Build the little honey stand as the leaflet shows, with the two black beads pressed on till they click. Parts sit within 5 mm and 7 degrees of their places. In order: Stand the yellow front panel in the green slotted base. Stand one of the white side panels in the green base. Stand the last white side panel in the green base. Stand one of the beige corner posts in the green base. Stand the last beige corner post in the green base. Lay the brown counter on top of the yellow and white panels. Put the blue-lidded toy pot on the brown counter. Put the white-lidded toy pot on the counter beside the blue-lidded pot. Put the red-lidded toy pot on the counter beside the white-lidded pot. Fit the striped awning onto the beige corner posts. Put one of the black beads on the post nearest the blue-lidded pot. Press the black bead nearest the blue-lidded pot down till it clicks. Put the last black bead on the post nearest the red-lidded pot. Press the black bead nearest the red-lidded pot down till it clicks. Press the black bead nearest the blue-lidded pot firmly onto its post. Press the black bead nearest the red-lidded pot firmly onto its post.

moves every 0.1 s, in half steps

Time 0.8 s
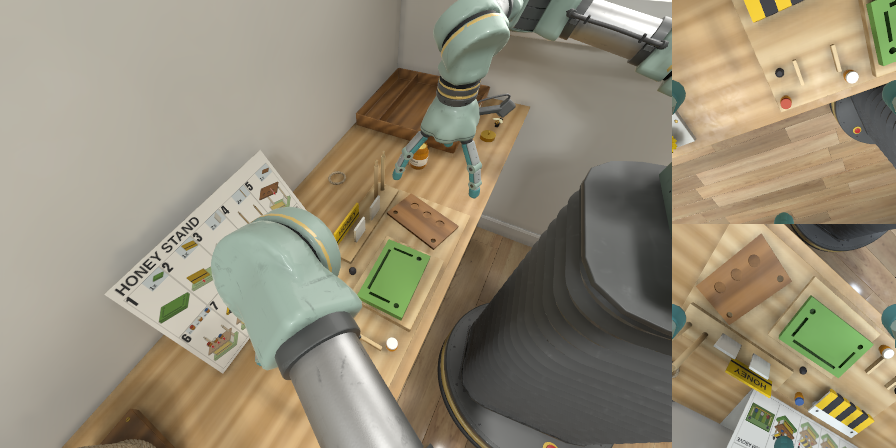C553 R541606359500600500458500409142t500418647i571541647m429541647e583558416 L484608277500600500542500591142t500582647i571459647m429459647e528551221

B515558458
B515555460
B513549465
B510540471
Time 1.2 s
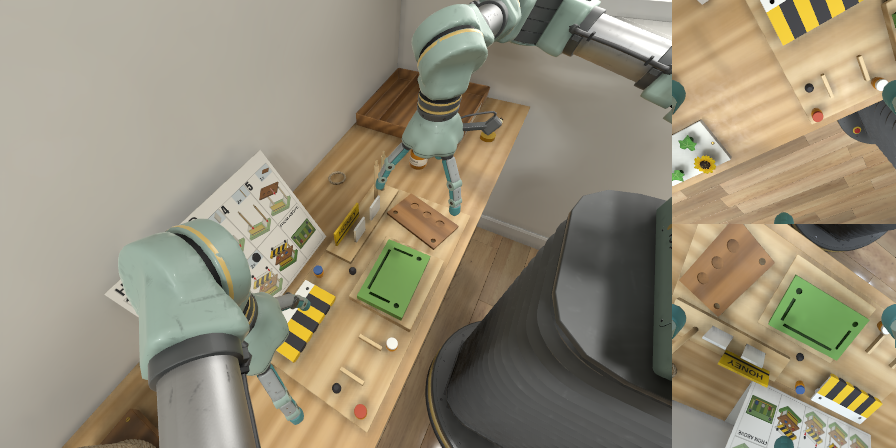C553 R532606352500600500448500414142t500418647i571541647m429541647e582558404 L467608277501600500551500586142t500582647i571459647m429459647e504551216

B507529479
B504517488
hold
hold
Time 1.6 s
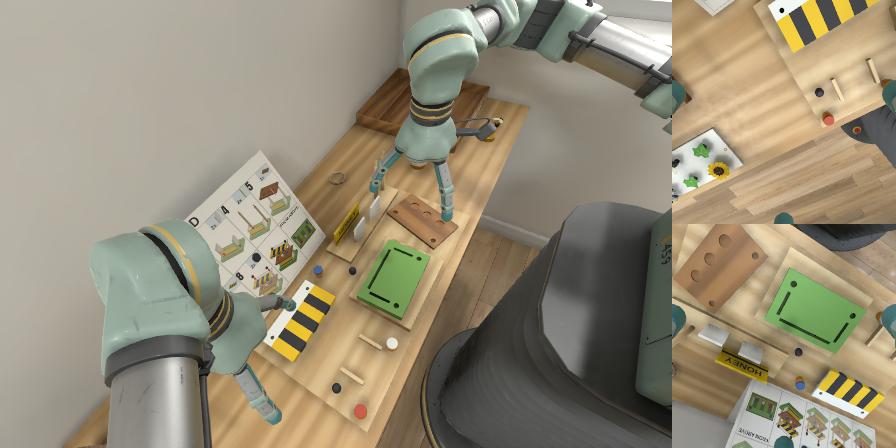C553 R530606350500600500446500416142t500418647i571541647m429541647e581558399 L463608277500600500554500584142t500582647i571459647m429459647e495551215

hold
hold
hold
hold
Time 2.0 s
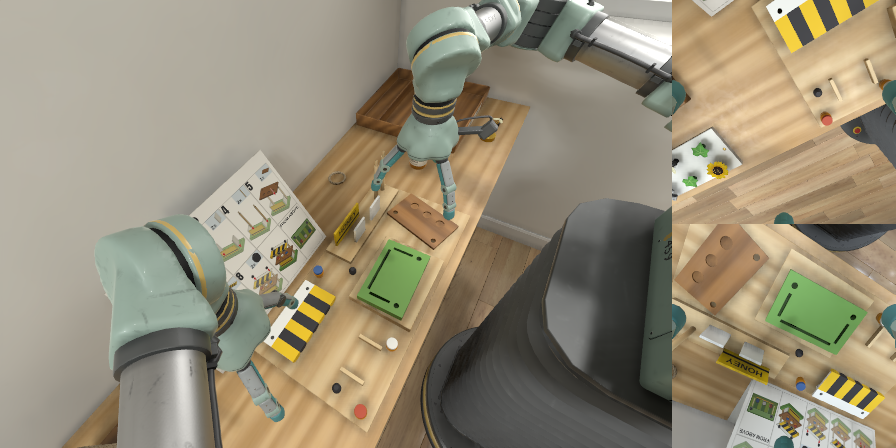C553 R531606351500600500446500416142t500418647i571541647m429541647e581558399 L464608278500600500554500584142t500582647i571459647m429459647e496551215

hold
hold
hold
hold
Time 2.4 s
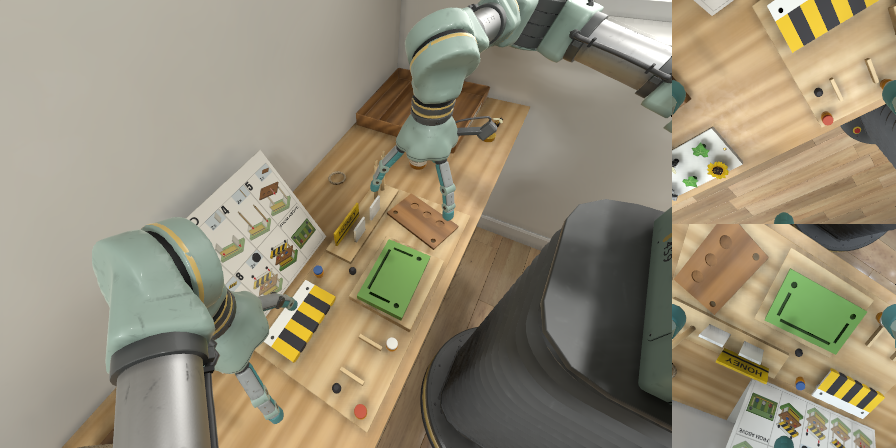C553 R531606351500600500446500416142t500418647i571541647m429541647e581558399 L463608278500600500554500584142t500582647i571459647m429459647e496551214

hold
hold
R494510507500488500500t500503500i497499500m503499500 L508498500500488500500t500497500i497502500m503502500
R483522516500474500500t500512500i490494500m510494500 L513498504500472500500t500488500i490506500m510506500
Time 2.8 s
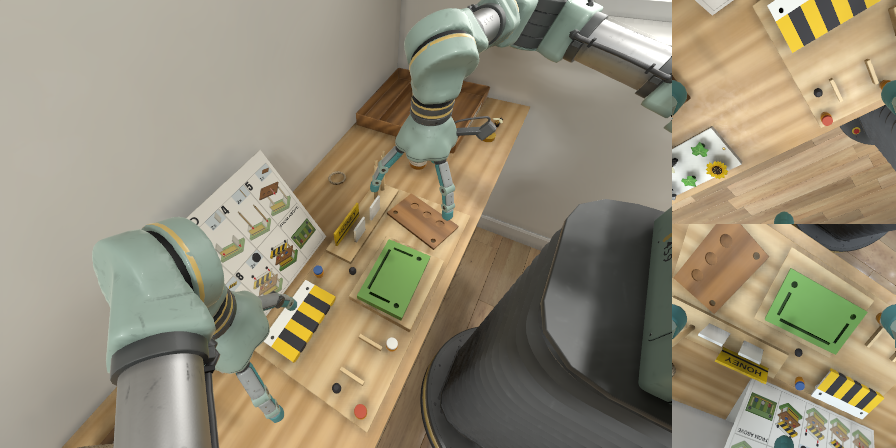C553 R530607351500600500448500415142t500420647i569540647m431540647e581558399 L464608277500600500552500586142t500580647i569460647m431460647e496551214

R467542528500452500500i490494500m510494500 L523496507500452500500t500488500i490506500m510506500
R454556537500436500500t500510500i491494500m509494500 L531496509500434500500t500490500i490505500m510505500
R444568542499424502500t500507499i491495499m509495499 L535498510500422500500t500493500i491505500m509505500
R439574545499418502500t500506500i491495500m509495500 L538498511500414500500t500494500i490506500m510506500
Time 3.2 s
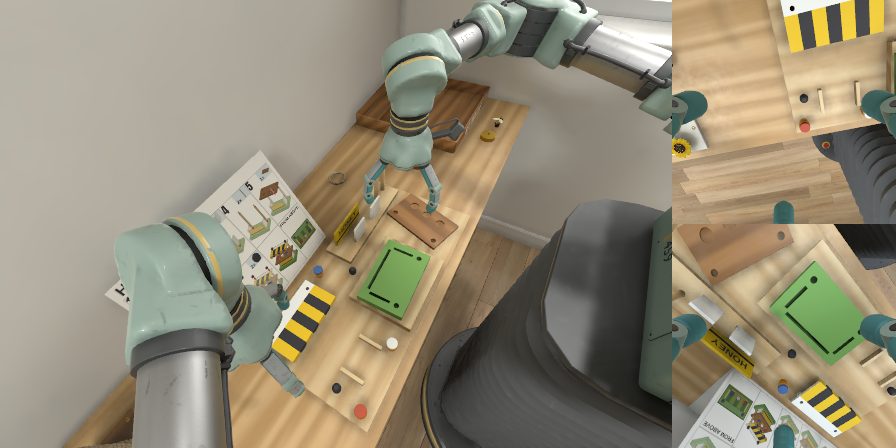C553 R523616356501600499478500402115t500433647i556532647m444532647e579561398 L468608279500600500520500598115t500567647i556467647m444467647e496552214

R437576546499414502500t500505500i490495500m510495500 L538498511500410500500t500495500i491506500m509506500
R436578548501412502500t500506500i490494500m510494500 L540498512500410500500t500494500i491506500m509506500
R436578548501410502500t500507500i490494500m510494500 L540498512500410500500t500493500i490506500m510506500
R436578548501410502500t500508500i490494500m510494500 L541498510500410500500t500492500i490505500m510505500
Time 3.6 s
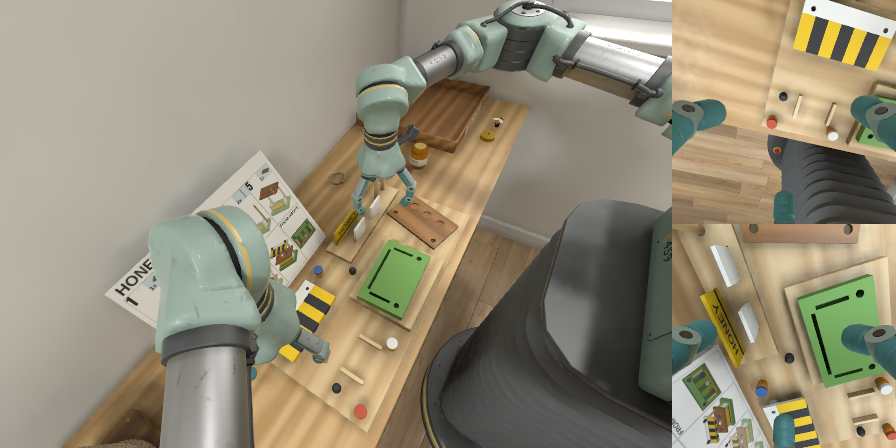C553 R512628364500600500525499403093t500441647i545526647m455526647e576565396 L473608280500600500473500596093t500559647i545474647m455474647e495554213

R434578548502410501500t500508500i490494500m510494500 L539498509500408500500t500492500i490505500m510505500
R434576548501412502500t500508500i490494500m510494500 L538496511500408500500t500492500i496502500m504502500
R437574546499414502500t500509500i490494500m510494500 L538498511500408500500t500492500i496502500m504502500
R444570544499420502500t500508500i489494500m511494500 L538498511500410500500t500492500
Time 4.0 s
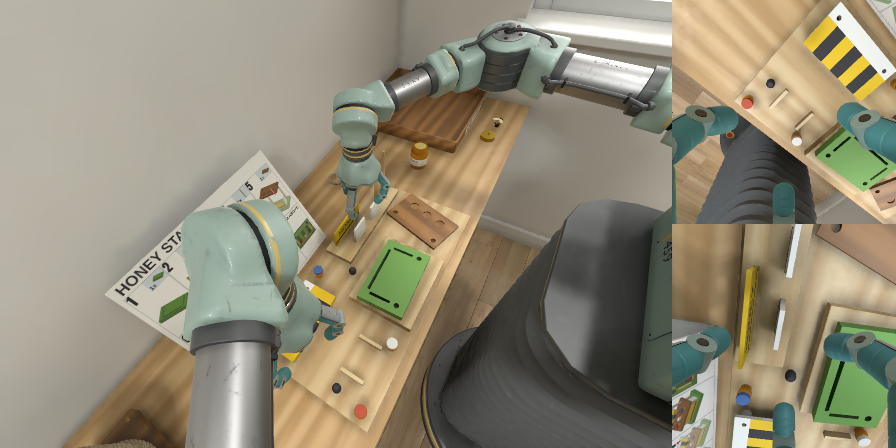C553 R502640371500600500566499425068t500451647i534519647m466519647e570571390 L479608282500600500431500572076t500549647i539477647m461478647e495556213

R454558537501434502500t500512500i489494500m511494500 L538496511500412500500t500498499i494503499m506503499
R465544527501448502500t500512500i489494500m511494500 L537498510500416500500t500486497i480512494m520512494
R481526515t500512500i489494500m511494500 L531496509500430500500t500497499i497502499m503502499
R491512508t500512500i495497500m505497500 L525498507500446500500t500498501i505498501m495498501
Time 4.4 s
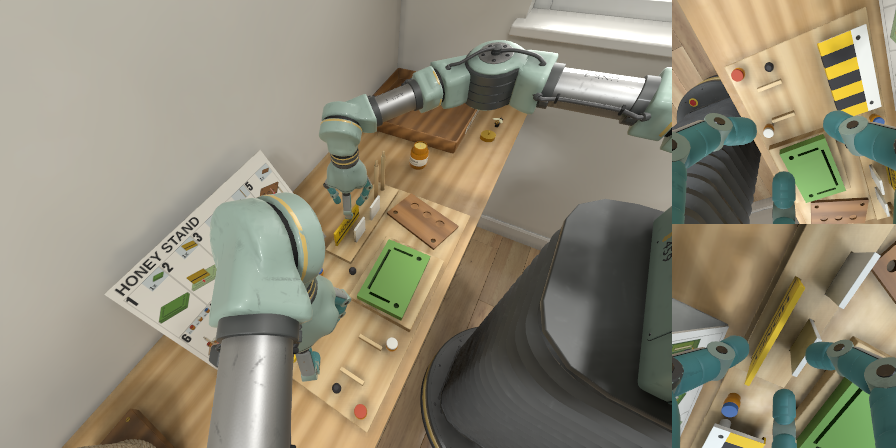C553 R496648375500600500583500445040t500465647i521512647m479512647e566576385 L484608283500600500407500537054t500540645i528484644m472484644e494558214

R499502504500494500500t500512500i495497500m504497500 L518498503
Rt500512500 L512498503500484500500
Rt500508497i487493495m513493495 L506496502
Rt500503500i499499500m501499500 Li501499500m499499500
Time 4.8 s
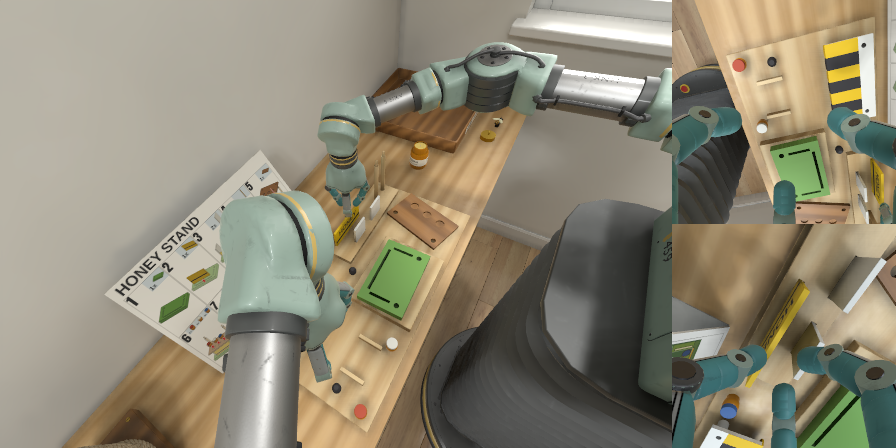C553 R496648375500600500584500446021t500478646i514508645m485508645e565576384 L485608284500600500404500527069t500543647i537479647m463479647e494559214

R504496499t500502500m499501500
hold
hold
hold
R506496500i501501500 L504496501
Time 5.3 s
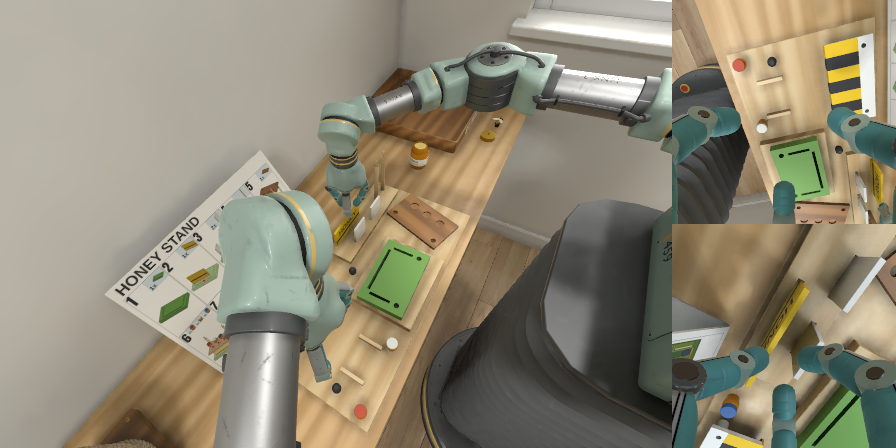C553 R496648375500600500584500446025t500479646i517510647m482511646e565576384 L485608284500600500404500527070t500543647i537479647m463479647e494559214

R508494500 L506494502
hold
hold
hold
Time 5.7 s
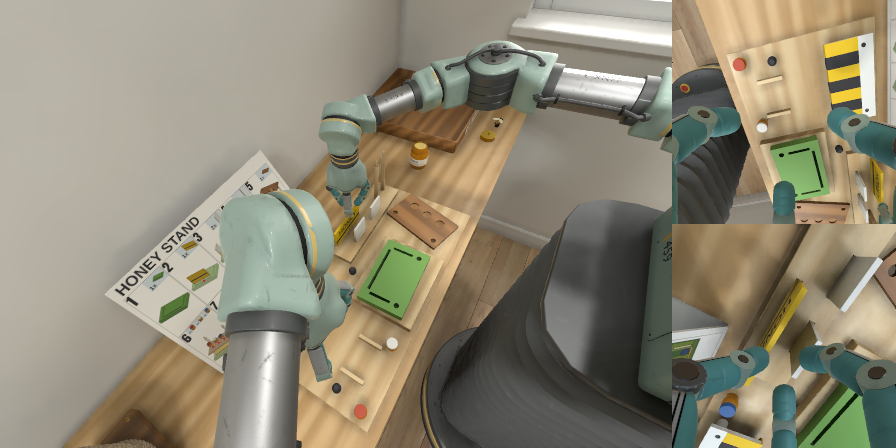C553 R496647375500600500584500446026t500479646i518511647m482511647e565576384 L485608284500600500404500527070t500543647i537479647m463479647e494558215

hold
R496512499
R489530495
R489552495
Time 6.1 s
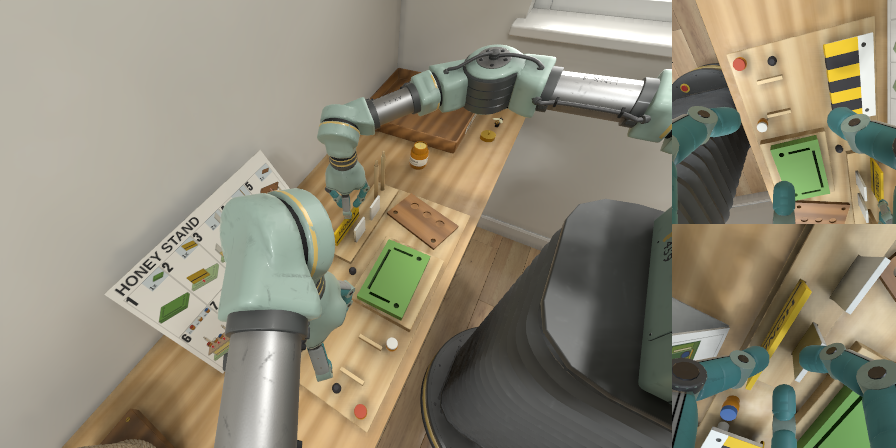C553 R495650375500600500584500446026t500479646i518511647m482511647e565577383 L485608284500600500404500527070t500543647i537479647m463479647e494558215

R493566496t500504500i496497500m503498500
R498566499501498502500i495497500m504498500
R502558499t500504500m504498500
R504538499t500504500i495497499m504497500
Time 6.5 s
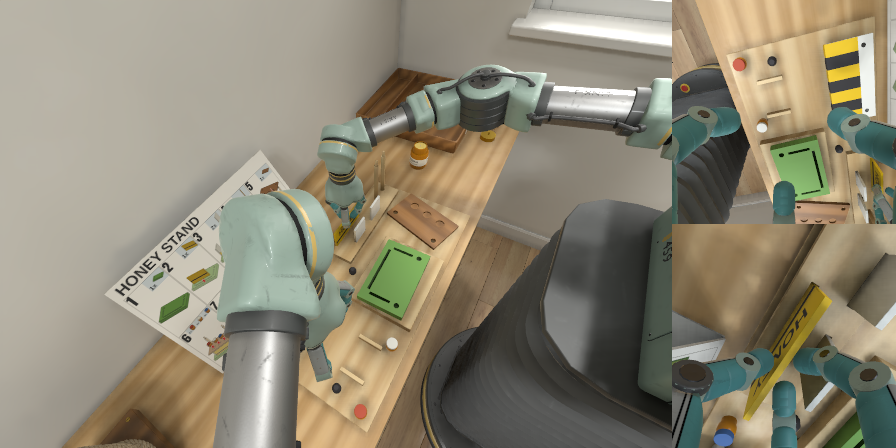C553 R494660375500600500585500447017t500483646i514508647m485509647e563584380 L485608284500600500404500527070t500543647i537479647m463479647e494558215

Rt500504500i495497499m504497500
R504506499t500504500i495497500m504497500
R504502499t500504500i496498500m505498500
Rt500499500i501500500m505498500
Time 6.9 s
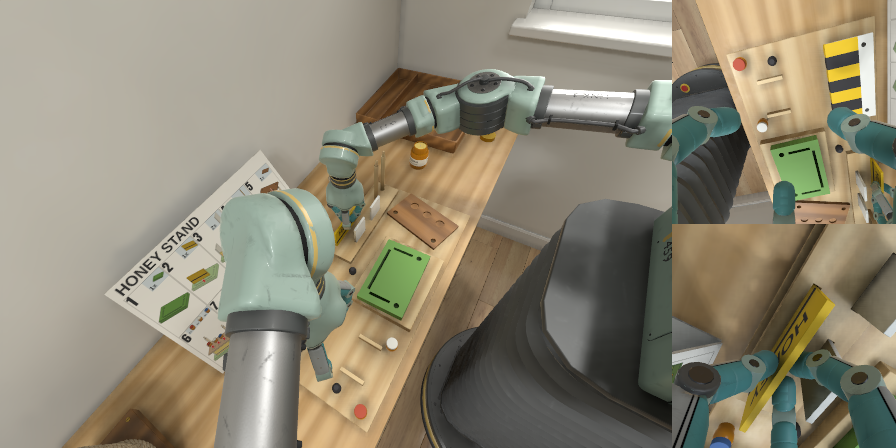C553 R494662375500600500585501447009t500487647i509506647m489507647e563586379 L485608284500600500404500527070t500543647i537479647m463479647e494558215

Rt500499500m505497500
Rm505496500
Rm505496499
Rt500507497i492496496m507495495
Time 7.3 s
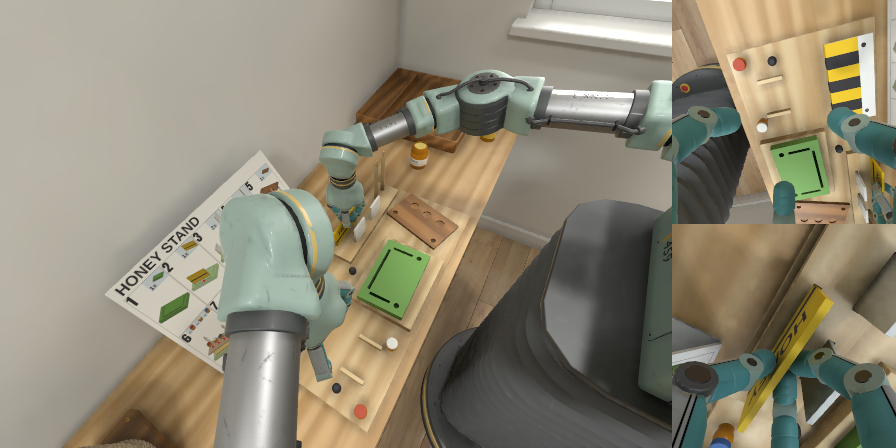C553 R494662375500600500585501447008t500485647i511506647m494504648e563586379 L485608284500600500404500527070t500543647i537479647m463479647e494558215

Rt500513494i485492492m513491490
Rt500517491i480489487m518489485
hold
R504492501t500516492m517489487
R504474499m517489487
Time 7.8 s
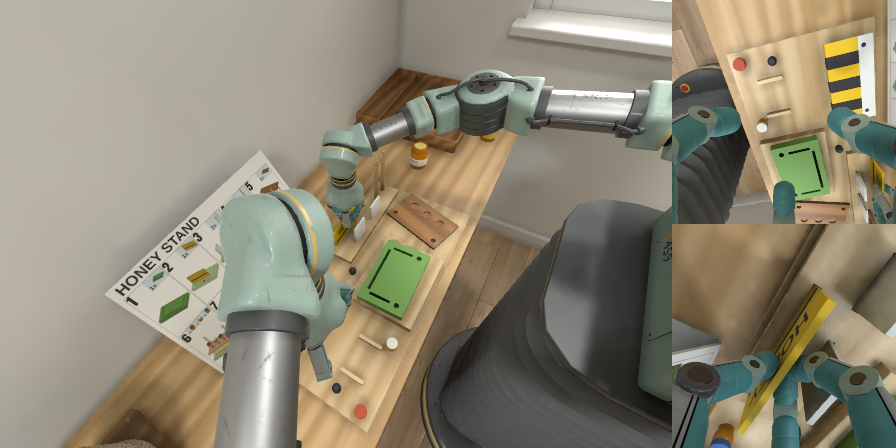C553 R494662375500600500585500447002t500487646i507504645m496504645e563586379 L485608284500600500404500527070t500543647i537479647m463479647e494558215

R504450499
R505418497
R508390494
R520380474
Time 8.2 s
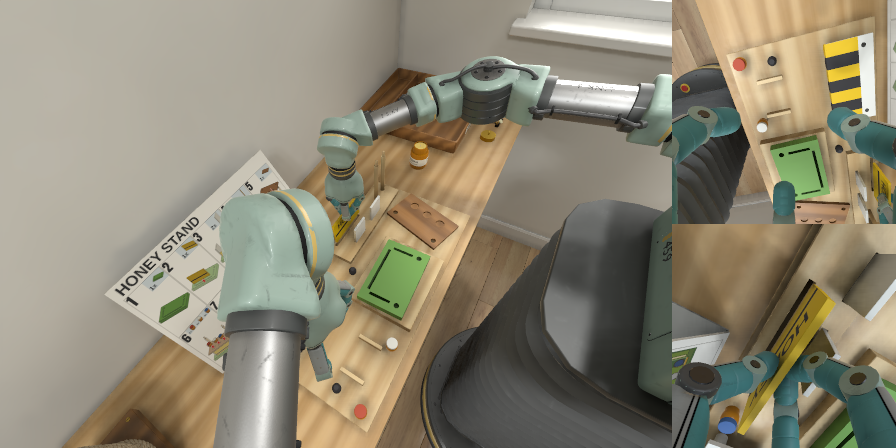C553 R494653374499600500585501447001t500488646i507504645m496504645e564579382 L485608284500600500404500527070t500543647i537479647m463479647e494558215

R533386451498500499500
R552420421498498499500
R565460398496496501500
R573498384e513506518
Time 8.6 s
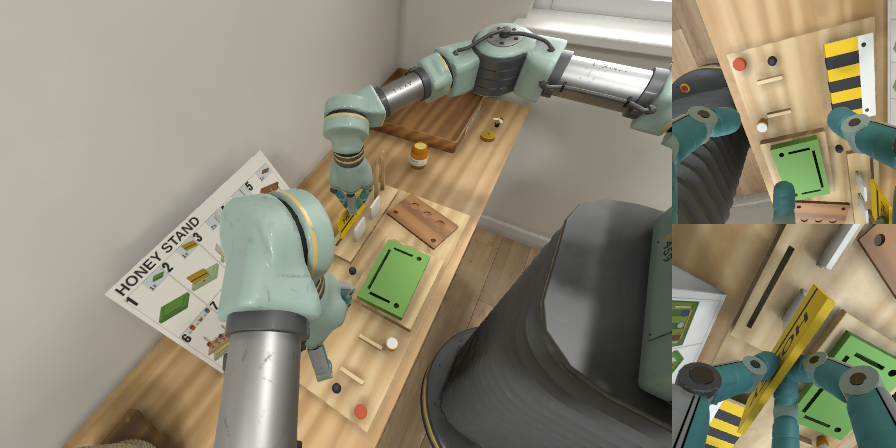C553 R500639364499600500585501447001t500488646i507504645m496504645e567570386 L485608284500600500404500527070t500543647i537479647m463479647e494558214

R574520380496496501500e507524510
R572532381e500536500 Le498500506
R566538392498496501500
R550544421498498501500
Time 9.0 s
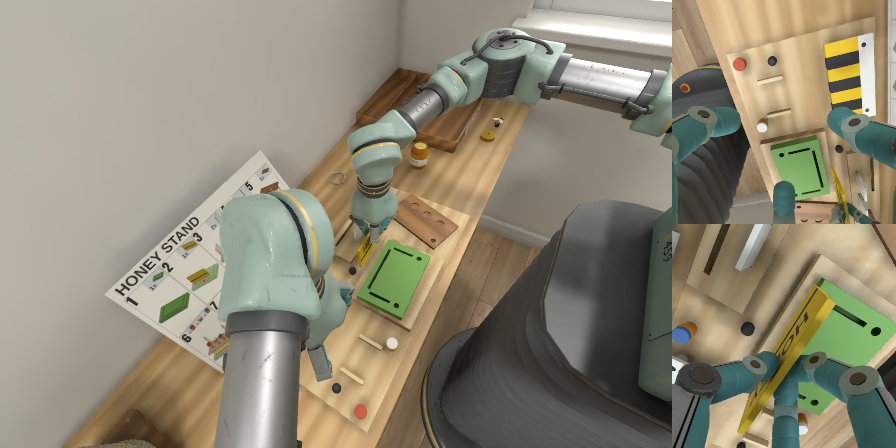C553 R510643346499600498586500449001t500488646i507504645m496504645e568573388 L485608284500600500404500527070t500543647i537479647m463479647e494558215

R533546451498498501500
R517536478
hold
hold
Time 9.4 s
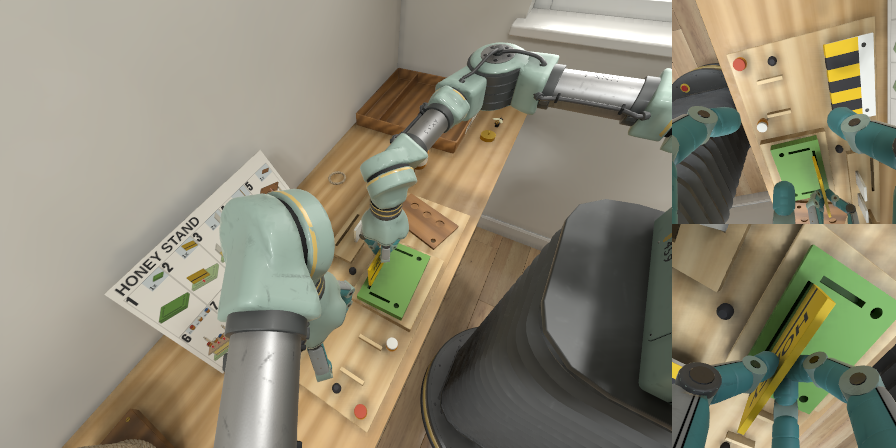C553 R514649340498600497586500449001t500488646i507504645m496504645e568578387 L485608284500600500404500527070t500543647i537479647m463479647e494558215

hold
hold
hold
R502500499503500505500
R501502498507500510500
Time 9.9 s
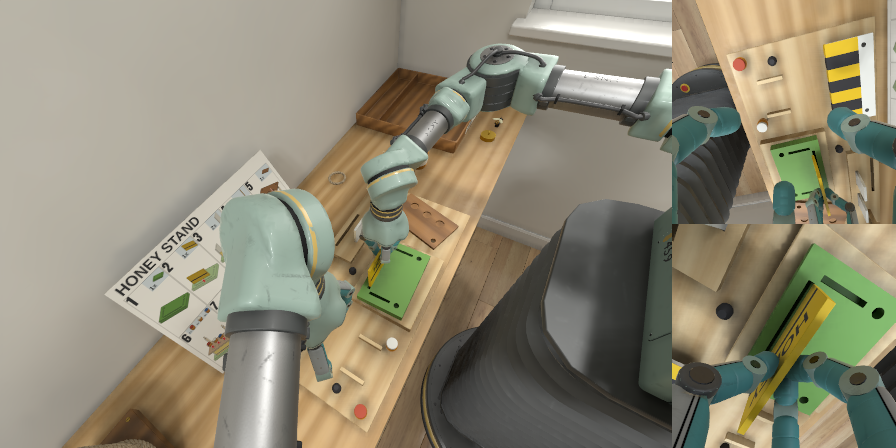C553 R514650340497600498586501450001t500488646i507504645m496504645e568578387 L485608284500600500404500527070t500543647i537479647m463479647e494558215

R501504498
R501506498
hold
hold
